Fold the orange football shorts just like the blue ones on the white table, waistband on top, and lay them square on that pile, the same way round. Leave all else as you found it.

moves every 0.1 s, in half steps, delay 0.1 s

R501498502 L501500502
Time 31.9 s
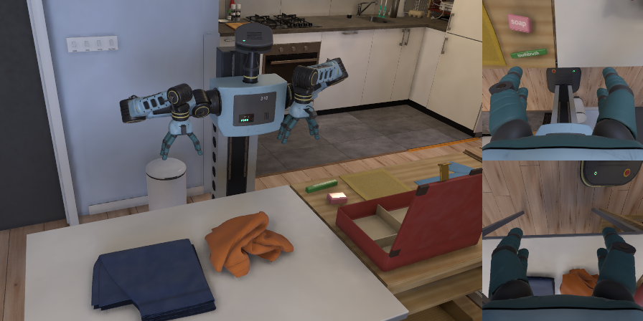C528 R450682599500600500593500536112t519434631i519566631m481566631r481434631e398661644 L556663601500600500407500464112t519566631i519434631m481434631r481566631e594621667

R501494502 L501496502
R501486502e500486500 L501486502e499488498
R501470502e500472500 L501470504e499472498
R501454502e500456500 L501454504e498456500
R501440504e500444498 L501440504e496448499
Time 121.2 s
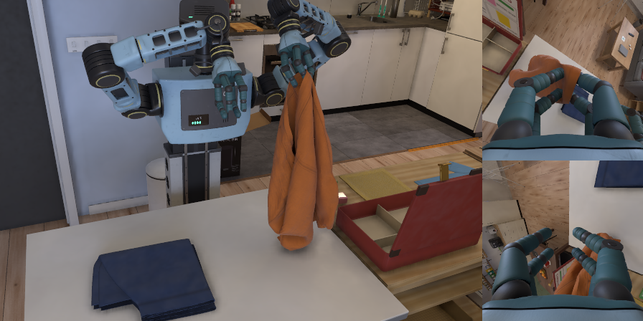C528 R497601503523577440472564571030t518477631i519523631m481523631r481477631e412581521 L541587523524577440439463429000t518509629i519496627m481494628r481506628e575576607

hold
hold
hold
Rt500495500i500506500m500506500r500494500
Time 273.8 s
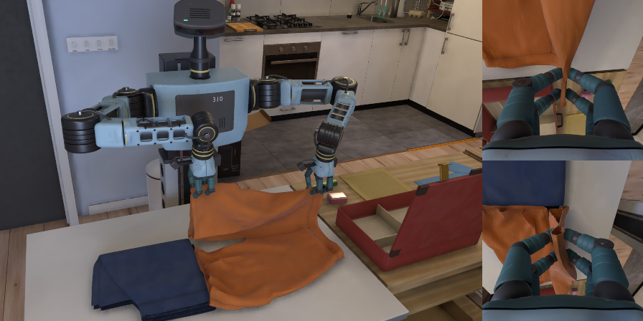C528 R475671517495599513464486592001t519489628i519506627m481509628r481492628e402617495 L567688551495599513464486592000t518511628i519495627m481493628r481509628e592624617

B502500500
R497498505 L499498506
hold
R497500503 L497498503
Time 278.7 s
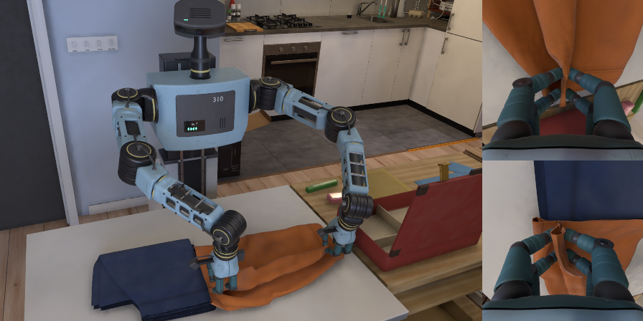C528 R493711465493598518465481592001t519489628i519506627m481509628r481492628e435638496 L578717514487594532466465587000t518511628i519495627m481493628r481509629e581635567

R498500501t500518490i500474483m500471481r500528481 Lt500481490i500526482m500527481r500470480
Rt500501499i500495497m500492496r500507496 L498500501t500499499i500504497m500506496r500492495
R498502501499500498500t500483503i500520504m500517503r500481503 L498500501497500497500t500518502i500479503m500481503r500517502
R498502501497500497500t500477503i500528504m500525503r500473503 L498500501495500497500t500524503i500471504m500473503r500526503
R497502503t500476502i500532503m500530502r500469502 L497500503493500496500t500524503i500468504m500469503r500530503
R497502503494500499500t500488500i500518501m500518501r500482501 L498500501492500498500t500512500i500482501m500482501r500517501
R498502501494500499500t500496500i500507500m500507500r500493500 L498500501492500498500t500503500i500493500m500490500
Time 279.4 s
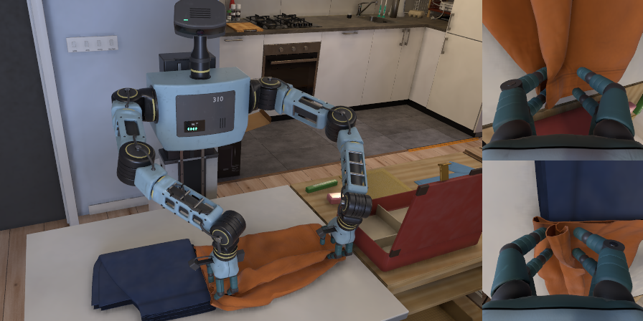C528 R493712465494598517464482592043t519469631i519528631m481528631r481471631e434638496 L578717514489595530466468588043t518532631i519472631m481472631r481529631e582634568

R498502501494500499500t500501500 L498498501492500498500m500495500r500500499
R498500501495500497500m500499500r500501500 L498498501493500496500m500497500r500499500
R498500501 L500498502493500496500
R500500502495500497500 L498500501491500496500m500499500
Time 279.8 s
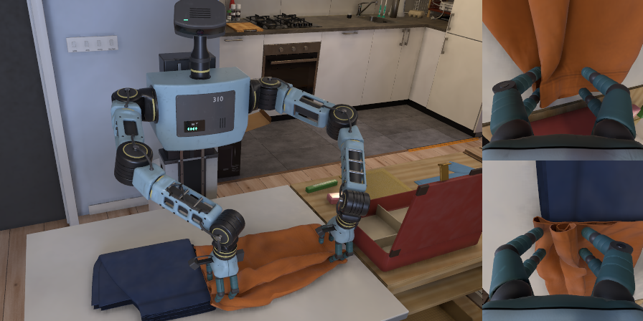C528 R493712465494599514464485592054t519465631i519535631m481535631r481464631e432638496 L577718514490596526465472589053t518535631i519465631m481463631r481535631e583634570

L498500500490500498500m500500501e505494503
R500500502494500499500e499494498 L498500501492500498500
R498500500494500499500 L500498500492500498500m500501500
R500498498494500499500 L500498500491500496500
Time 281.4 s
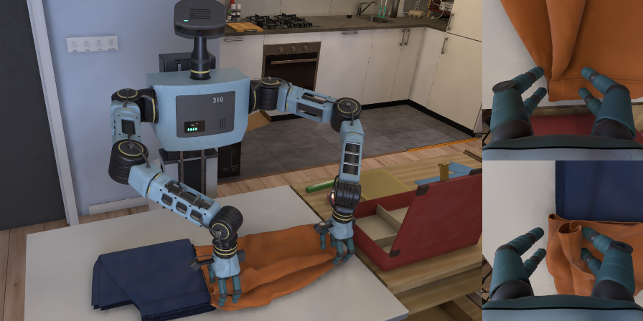C528 R495712461500600500464500593054t519465631i519535631m481535631r481465631e430636495 L579718510498600504464496593053t518535631i519465631m481466631r481535631e588631577

hold
R500498502494500499500 L491494504491500496500
R499496504491500496500 L480492505483500494500
R499496506487500495500 L471490507478500490500
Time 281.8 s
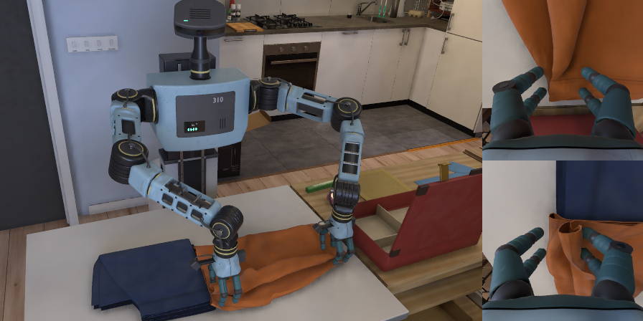C528 R496712461500600499464501593054t519465631i519535631m481535631r481465631e430636495 L578718509500600501464499593053t518535631i519465631m481466631r481535631e588631578

R500494508485500494500 L467490508475500492500
R500496508485500494500 L466490506473500491500
R500496508487500495500 L466492504473500491500
R502498509487500495500 L467492502473500491500
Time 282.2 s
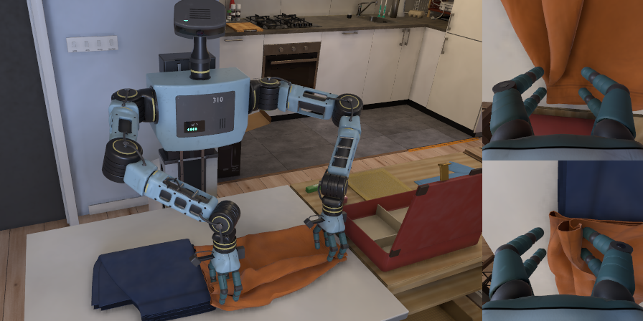C528 R496712461503600491464510593054t519465631i519535631m481535631r481465631e426635494 L574716510505599488464513592053t518535631i519465631m481466631r481535631e590629583

R502498507485500494500 L465494499473500491500
R504498509487500495500 L462494496477500492500
R504498509487500495500 L460494496481500493500
R504498509489500495500 L456496493485500494500
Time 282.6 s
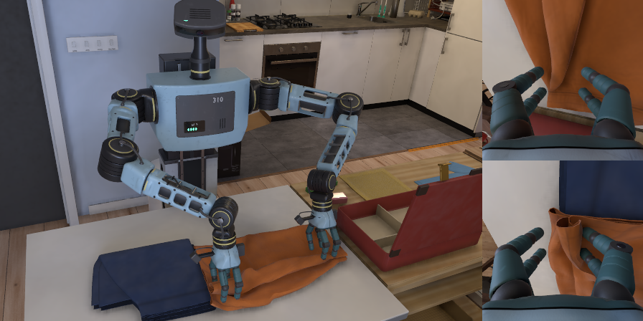C528 R497712462506598483465518592054t519465631i519535631m481535631r481465631e424634493 L568715509510596474465528590053t518535631i519465631m481466631r481535631e591630587

R504498509489500495500 L455496490487500495500
R504498509489500495500 L453496490487500495500
R504498509489500495500 L453496490486500497500
R506498510487500495500 L455498490486500497500
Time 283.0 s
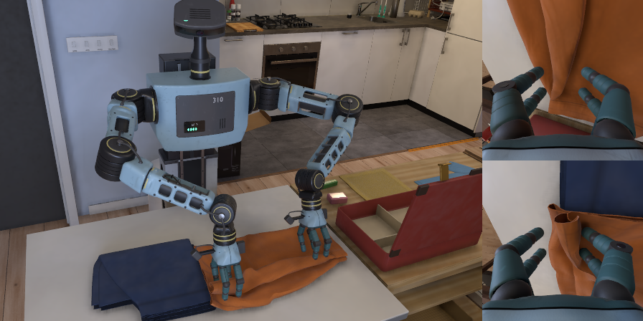C528 R498711463509597477465525590054t519465631i519535631m481535631r481465631e422633493 L561715507513593467466535587053t518535631i519465631m481466631r481535631e590631585

R506498510489500495500 L459498490486500497500e490506475
R506500510489500495500e504492499 L461500490487500495500
R506500508489500495500e506496500 L467498492489500495500
R509500504490500498500e510496501 L472498489
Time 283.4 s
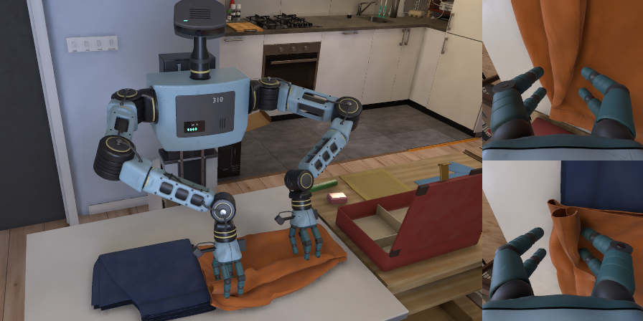C528 R499711464511595471466531589054t519465631i519535631m481535631r481465631e421633493 L555715505516590460467543584053t518535631i519465631m481466631r481535631e589632582

R512500501492500498500 L479498484494502499500
R515500498 L486498476
R518502492496500499500 L490498466
R519502488 L496498460500500500500
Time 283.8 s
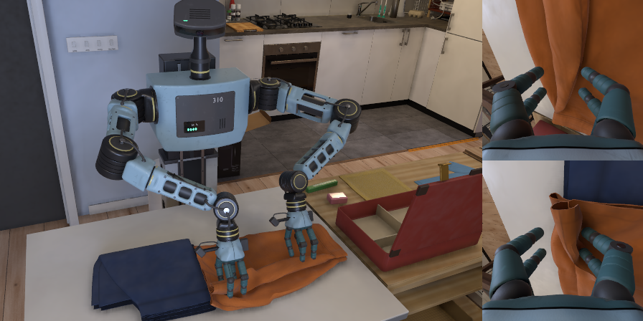C528 R501712464512594467466535587054t519465631i519535631m481535631r481465631e423632493 L552715502516589458468545583053t518535631i519465631m481466631r481535631e588632579

R520504487496500499500 L499498454
R518502486 L501498455
R519502484497500497500 L503498455
R517502484 L505498458
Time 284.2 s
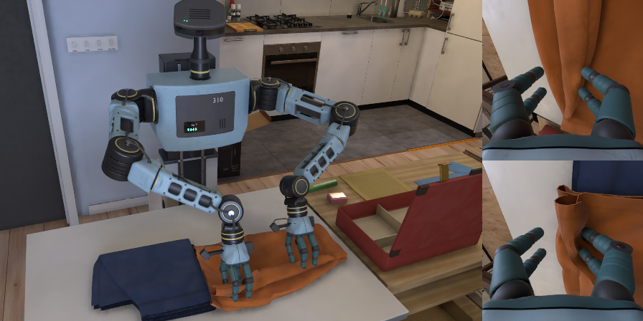C528 R505712462513593466467537587054t519465631i519535631m481535631r481465631e427633494 L552715495516589458468545583053t518535631i519465631m481466631r481535631e586633574

R514502485497498497500 L508498461
R512502485 L508498463500500500500
R513502483496500499500 L508498463
R511502482496500499500 L508498463
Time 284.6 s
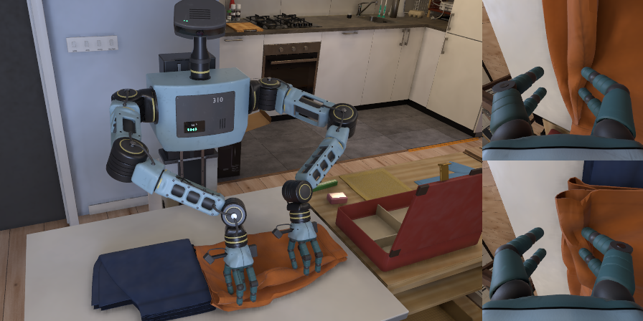C528 R507713459514592465466538586054t519465631i519535631m481535631r481465631e429634494 L554715488516589458468545583053t518535631i519465631m481466631r481535631e583633570

R511502480496500499500 L509500463
R511500482496500499500 L509500465502500500500
R511500480496500499500 L511498466
R511500480 L511496466
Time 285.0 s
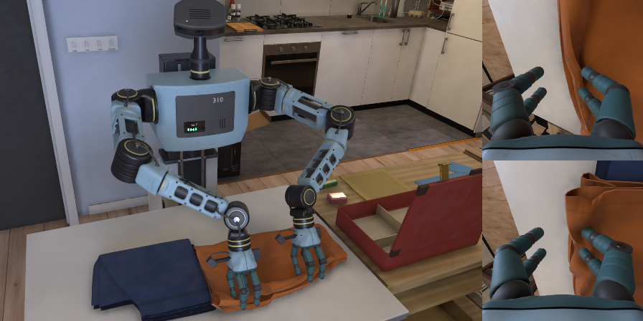C528 R509713456514592463467540586054t519465631i519535631m481535631r481465631e432635495 L555715482516590459467544584053t518535631i519465631m481466631r481535631e581634566

R511500482 L511496466
R509498482499500498500 L511498466500500500500
R509498482 L511496466
R509496480496500499500 L511496466
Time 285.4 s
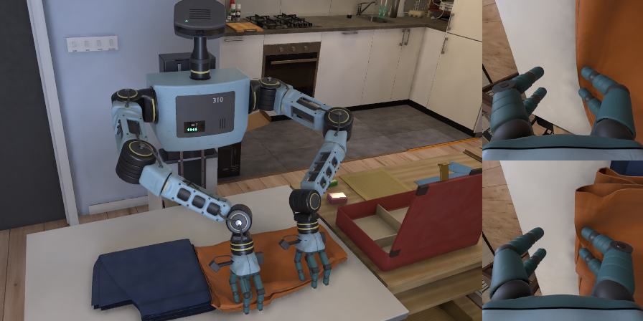C528 R511713452515591462467540585054t519465631i519535631m481535631r481465631e435636496 L557715476516590460467543584053t518535631i519465631m481466631r481535631e579634563

R509498480496500499500 L512494468500500500500
R507498479 L512494468502500500500
R507498481 L512494470
R503498486 L507496479
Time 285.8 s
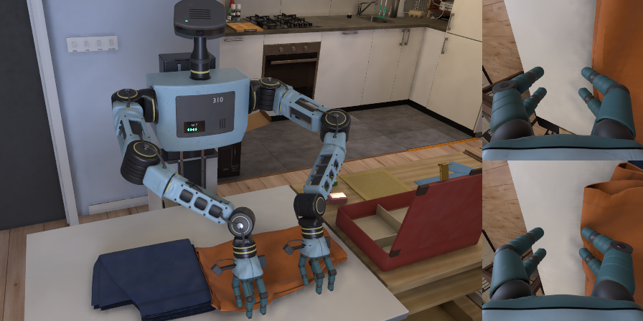C528 R513713449515591461467542585054t519465631i519535631m481535631r481465631e437637497 L560714471515591460467542584053t518535631i519465631m481466631r481535631e576634560

L503498488
hold
hold
R498498501
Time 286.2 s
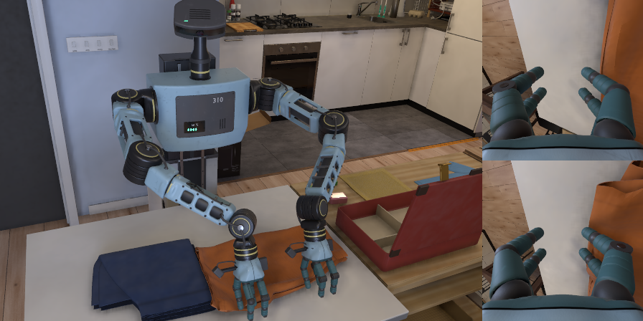C528 R514713447515591461467542585054t519465631i519535631m481535631r481465631e439638498 L560714469515591461467542585053t518535631i519465631m481466631r481535631e574635558

hold
R498490501500502498500t500499500 L500490502500494502500t500501500m500499500r500501500
R500478502503506497500 L499478504500482508500
R497466503505510497500i500501500m500501500r500499500 L499466504498470514500i500499500
R497460503505514497500 L497460505500464516500m500499500
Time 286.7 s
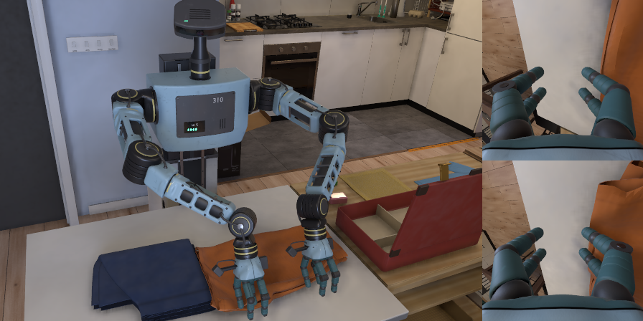C528 R514712447515591461469542586054t519465631i519535631m481535631r481465631e438637498 L561712469515591461462541583054t518535631i519465631m481465631r481535631e574634558

R497458505505514495500t500499500 L496458507500460516500t500501500i500498500m500498500r500501500
R497460505505514495500m500501500 L496460507499460518500
R497462505507514496500t500498500i500501500m500502500r500499500 L496462509499460518500t500502500r500502500
R496466507507514496500t500499500e500478498 L495466511499460518500t500501500
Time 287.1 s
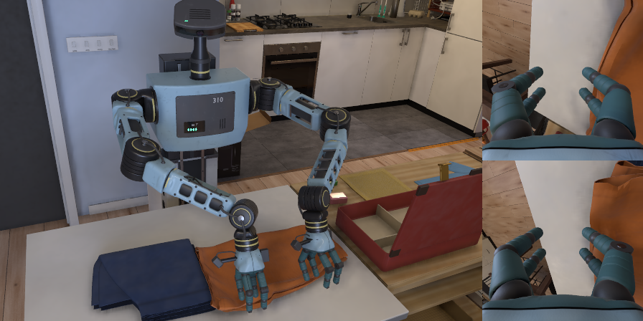C528 R514705448514592463477540589056t519464631i519536631m481536631r481464631e437635497 L560706469514592464441537572056t518536631i519464631m481464631r481536631e575632559

R498468508507516496500t500498500i500502500m500502500r500498500e504482499 L493468513500458516500t500502500i500498500m500498500r500502500
R496470507507518496500 L493470513502456517500
R496472509507518496500t500498500i500503500m500502500r500497500 L492472514502456515500t500502500i500498500m500498500r500502500
R498472510507520496500i500502500 L490474516502456515500i500498500
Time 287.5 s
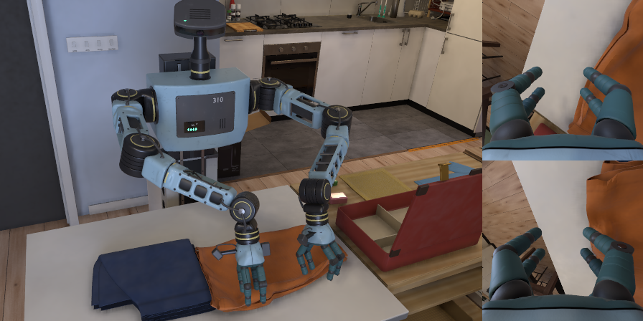C528 R513700449513593466486536592059t519462631i519537631m481537631r481463631e437632496 L559701471513594468422530555059t518538631i519462631m481462631r481537631e576631560

R497474512507520496500t500498500i500502500m500502500 L487474519502454515500t500502500i500498500m500498500r500503500e500486500
R499476512509520496500m500502500r500498500 L486476523502454515500r500502500
R498476514509520496500t500498500i500502500m500503500r500498500 L483476525502454515500t500502500i500498500m500497500r500503500
R498478516509520496500i500502500m500502500 L482478528502454515500i500498500m500498500r500502500
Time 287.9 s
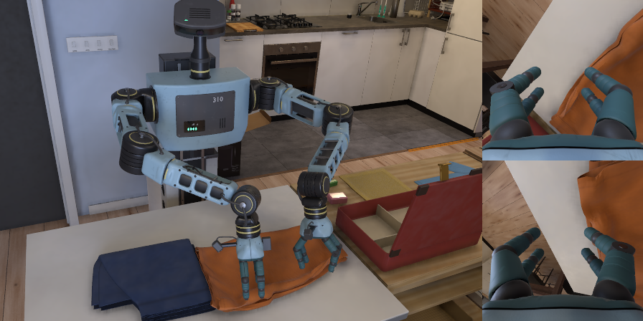C528 R513696450512594468497532595063t519460631i519539631m481539631r481461631e437630496 L558697474513595472409522534063t518540631i519461631m481461631r481539631e577629560

R498478516507520496500t500498500i500503500m500502500r500498500 L480478528502454515500t500502500i500497500m500497500r500502500
R498480516507520496500 L480480528502454515500m500498500
R498482516507520496500t500498500i500503500m500502500r500497500 L478482527502454515500t500502500i500497500m500498500r500502500
R498484516507520496500i500502500m500502500 L478484529502454515500i500498500
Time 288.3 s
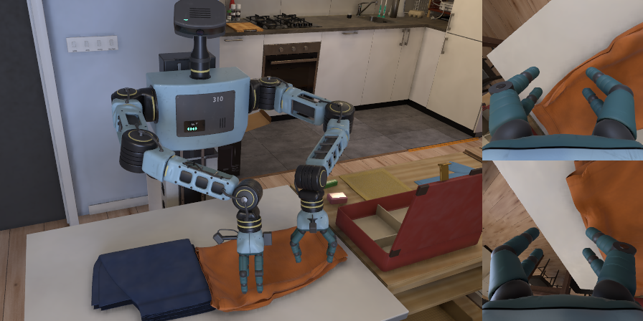C528 R513693453510595471508528596067t519459631i519541631m481541631r481459631e437628496 L555694478511596476401514510067t518541631i519458631m481458631r481541631e578627561

R498486516509520496500t500498500i500502500m500503500r500497500 L478484527502454515500t500502500i500498500m500498500r500503500
R498486516509520496500 L478486527502454515500r500502500
R500488516507520496500t500498500i500502500m500502500r500498500 L478488527502454515500t500502500i500498500m500497500r500502500
R500490516507522498500t500498500m500502500 L479490526503454513500t500502500m500498500r500502500
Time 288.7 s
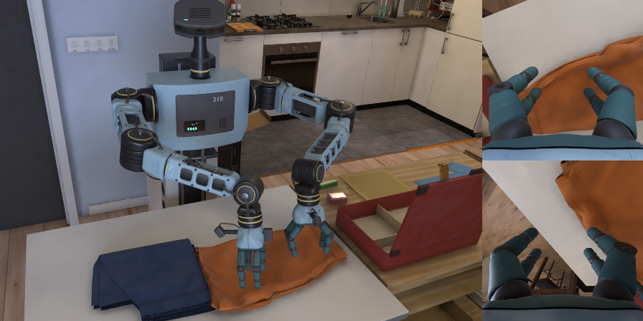C528 R513691455510596475520523595070t519457631i519543631m481543631r481456631e437627496 L551692483509597479401505484070t518543631i519457631m481457631r481543631e579627563

R502492517507522498500t500498500i500502500m500502500r500498500 L479490526503454511500t500502500i500498500m500498500r500502500
R502492517507522498500i500502500 L479490524504454509500r500502500
R504494517507520498500t500498500i500503500m500502500r500498500 L478490523504454507500t500502500i500498500m500498500r500502500
R503494519507520498500i500502500m500502500 L477490525504454507500i500498500r500502500
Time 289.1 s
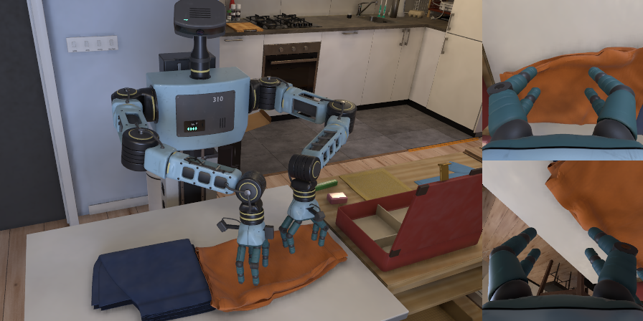C528 R514690457508597478531519593074t519455631i519545631m481545631r481455631e437627496 L548691487507598483409500459074t518545631i519455631m481455631r481545631e580627563

R505494520507522498500t500498500i500502500m500502500r500498500 L475490525504452507500t500502500i500497500m500497500r500502500
R505494520507522498500m500502500 L475490525504452507500i500498500m500498500r500502500
R505494520507522498500t500498500i500502500m500502500r500497500 L476492523502454509500t500502500i500498500m500498500r500502500e497494495
R507494520507520498500m500502500r500498500 L476492523502454509500m500498500r500502500
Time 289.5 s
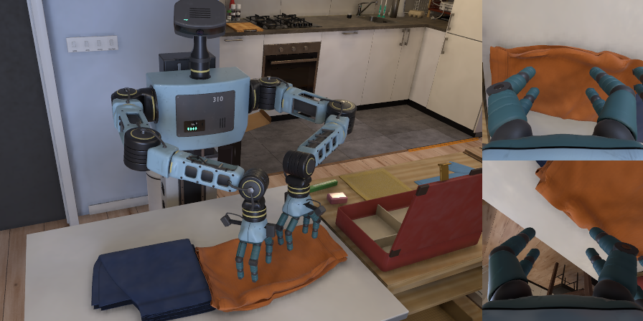C528 R515689460507598480543515589078t519453631i519547631m481547631r481453631e439627497 L545689490507599487423497437078t518547631i519453631m481453631r481547631e580627563

R507494520507520498500t500498500i500503500m500502500r500497500 L476492523502454509500t500502500i500498500m500498500r500502500
R507494520507522498500i500502500m500502500r500498500 L473494524504452507500i500498500r500502500
R507496520505522497500t500498500i500502500m500502500r500498500 L473494524504452507500t500502500i500497500m500498500r500502500
R508496518505522497500m500502500 L474496522504454507500i500498500r500502500
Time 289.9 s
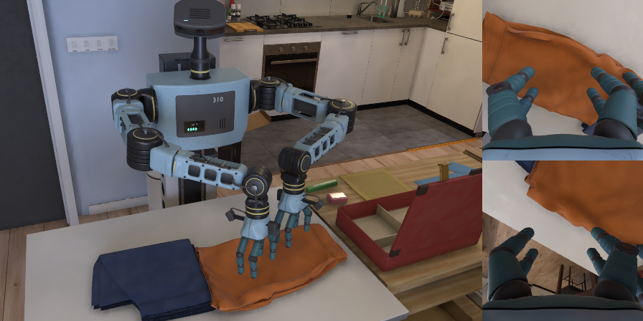C528 R516688463506598483553511584082t519451631i519549631m481549631r481451631e440627497 L541688494506599490442495419082t518549631i519451631m481451631r481549631e580626563

R508496518507520498500t500498500i500502500m500502500r500498500 L476496523504454509500t500502500i500498500m500497500r500502500
R508498518507520498500m500502500e515498506 L476496523504454509500m500498500r500502500
R508498518507520498500t500498500i500503500m500502500r500498500e515496506 L473498524502452507500t500502500i500498500m500498500r500502500
R508498517505520497500i500502500m500502500r500498500 L473498524503452505500r500502500
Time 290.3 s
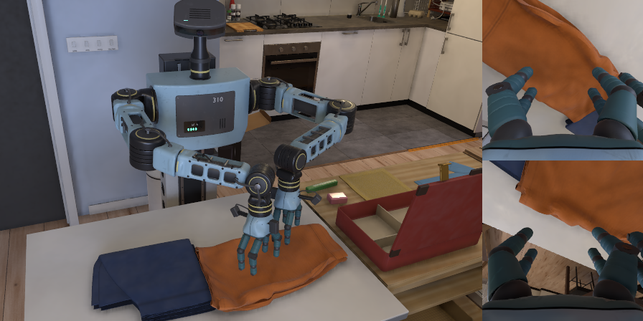C528 R518688466505599486563508578085t519449631i519551631m481551631r481449631e442628498 L537688497503600493465494406085t518551631i519449631m481449631r481551631e580626563

R508498517505520497500t500498500i500502500m500502500r500498500 L473498524503452505500t500502500i500498500m500498500r500502500
R510498517503518497500 L473498524503452503500i500498500
R510498519503518497500t500498500i500502500m500502500r500498500 L473500524503452503500t500502500i500498500m500497500r500502500
R510498517503516497500 L471500524503452503500i500498500
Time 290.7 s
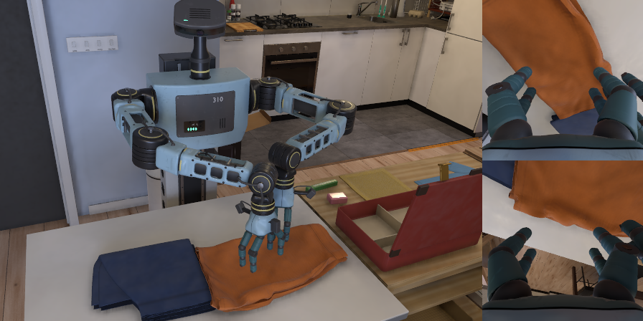C528 R520688469505599488571505571089t519447631i519552631m481552631r481447631e444627499 L533688501503600495492495400089t518553632i519447631m481447631r481552631e580627563

R510500517503518497500t500498500i500503500m500503500r500498500 L472498522501452502500t500502500i500498500r500503500
R510500517505518497500i500502500r500498500 L472498522501454502500i500498500
R510500517505518497500t500498500i500502500r500497500 L472498522503454503500t500502500i500498500m500498500
R508498517503516497500r500498500 L471498524503452503500i500498500
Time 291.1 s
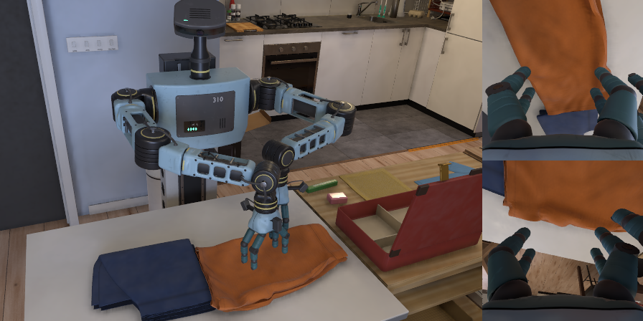C528 R522688471506599490578502563093t519445631i519555631m481555631r481446631e445627499 L529688504502600497518496402093t518555632i519445631m481446632r481555631e579627563

R509498515503516497500t500498500i500502500m500502500r500498500 L473498524503452503500t500502500i500498500m500498500r500502500
R509498515503518497500 L474500522503452503500
R509498513503518497500t500498500i500502500m500502500r500498500 L476500523503452503500t500502500i500498500m500498500r500502500
R509498513503518497500 L476500521503452503500
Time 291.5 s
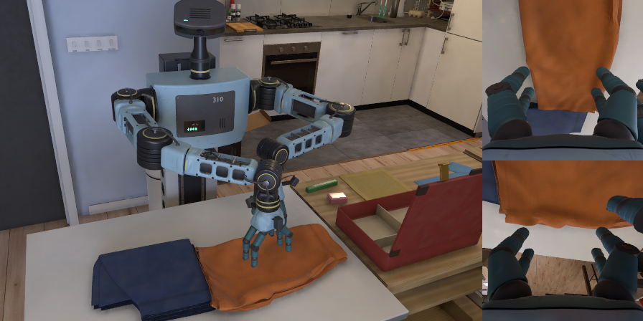C528 R523688473506599491583500555097t519443631i519557631m481557631r481443631e446628500 L524688508501600499544498410097t518557632i519444631m481444632r481557631e579628562

R508498510503516497500i500502500m500501500 L478500521501454502500r500501500e499498498
R508498510502512499500t500499500i500501500r500499500 L479498519501454502500i500499500
R506498510502510499500i500501500m500501500 L479498519500456500500t500501500m500499500r500501500
R506498510502508500500 L480498520500454500500
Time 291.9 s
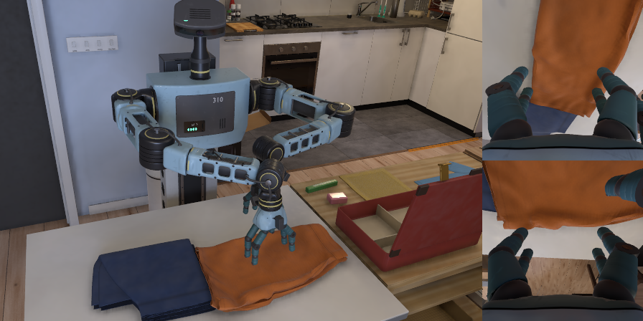C528 R525688475507599492588498548101t519442631i519558631m481558631r481442631e447628500 L521688511500600500566500425100t518558631i519442631m481442631r481558631e578628562

R504500507502508499500m500501500r500499500 L480500520500456500500i500499500r500501500
R504500507502508499500 L481500518500456500500
R506500508502508499500t500499500i500501500m500501500 L481500518500456500500t500501500m500499500r500501500
R506498508502508500500 L481498518500456500500
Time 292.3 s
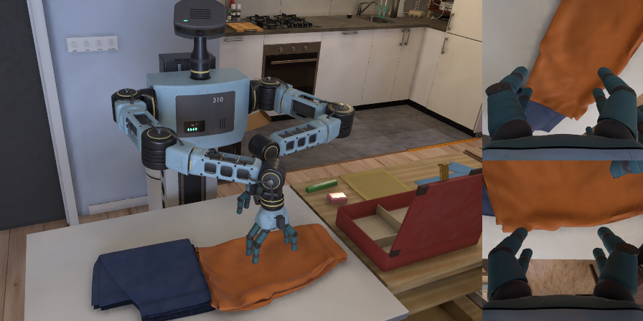C528 R526688476507600493590497544101t519441631i519559631m481559631r481441631e449629501 L518688514500600500582500443102t518559631i519441631m481441631r481559631e578628561

R504498507502508500500 L483498518500456500500i500499500
R504498507500508500500 L483498516500456500500
R502498507500508498500t500499500m500501500r500499500 L485500517500456500500m500499500r500501500
R503498505502508499500 L485500517502456500500
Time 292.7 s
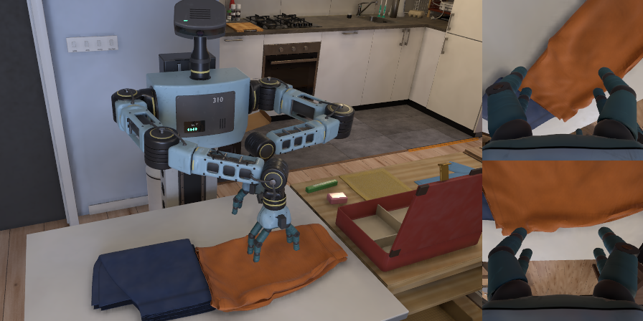C528 R528688477506600494592497540103t519440631i519560631m481560631r481441631e450629502 L516688516500600500594500466104t518560631i519440631m481440631r481560631e578629561

R503500505502508499500 L488500513502462500500
hold
L495498505500488500500
R498498501
